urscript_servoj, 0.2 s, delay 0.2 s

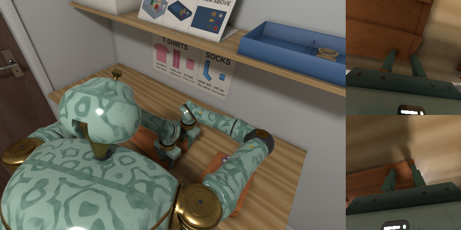R joints 108 35 -97 105 -123 100 63, 525 -143 17, 0 -1 -100, -42 -91 1, 38. L joints 103 -3 -93 101 119 -107 113, 392 -88 17, 0 0 -100, -42 -91 0, 39. Torso joints 167. Base. Camera -62 -212 732, 72 17 -67, 27 -96 4
servoj([1.8787, 0.6168, -1.7002, 1.8299, -2.1472, 1.7535, 1.1037]) # right
rq_move(167) # right
servoj([1.7988, -0.0499, -1.6296, 1.7699, 2.0761, -1.8588, 1.9754]) # left
rq_move(165) # left
set_torso([0.167])
set_base([0.000, 0.000, 0.0000])

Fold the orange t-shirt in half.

servoj([1.8747, 0.6159, -1.7021, 1.8291, -2.1497, 1.7503, 1.1057]) # right
rq_move(174) # right
servoj([1.7946, -0.0498, -1.6322, 1.7710, 2.0701, -1.8560, 1.9754]) # left
rq_move(172) # left
